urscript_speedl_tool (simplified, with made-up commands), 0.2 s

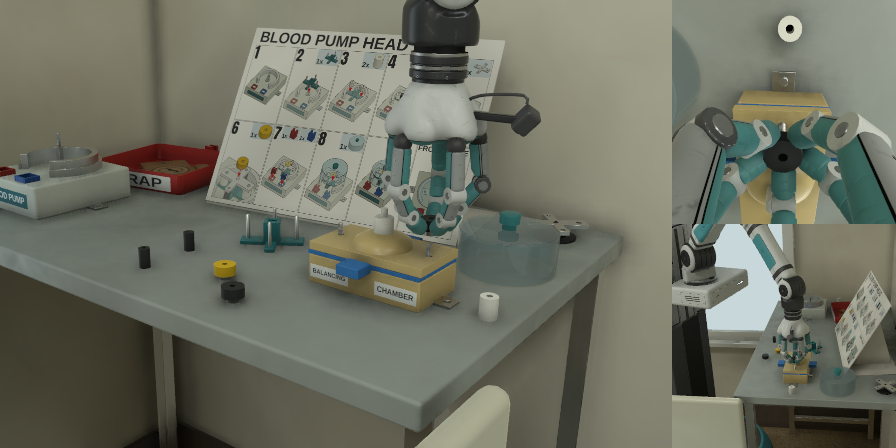R 108 242 786, 1 100 0, -100 1 -4, 19, tips 0 -18 146, 17 -5 146, 11 13 146, -10 13 145, -18 -6 146. Base. Camera 337, 1 30 95, 100 -2 0

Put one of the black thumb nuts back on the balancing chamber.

speedl(in_tool([-0.010, 0.000, 0.009, -0.05, -0.01, -0.04]), a=5)
rq_move(248)
set_thumb([0.000, 0.000, 0.000])
set_index([0.000, 0.000, 0.000])
set_middle([0.000, 0.000, 0.000])
set_ring([0.000, 0.000, 0.000])
set_little([0.000, 0.000, 0.000])
set_base([0.000, 0.000, 0.00])
